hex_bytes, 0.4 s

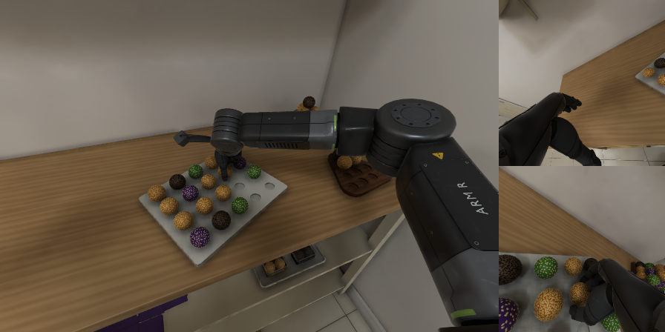R -62 415 482, 0 100 0, -12 0 99, 29, tips 15 16 124, 15 76 126, 6 43 74, -10 40 66, -21 39 60. L -339 208 95, 0 100 0, 68 0 -73, 96, tips 15 12 123, 21 -106 124, 4 -106 125, -13 -107 122, -28 -104 102. Base. Head -15 33. Camera 450, 2 63 77, 100 -3 0

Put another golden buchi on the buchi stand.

80380679C800800800E0980C8267F580C7B27E98008008008008008007FD8017F3800800800800800800000800800800800800800800800800800800800800800800800800800800800
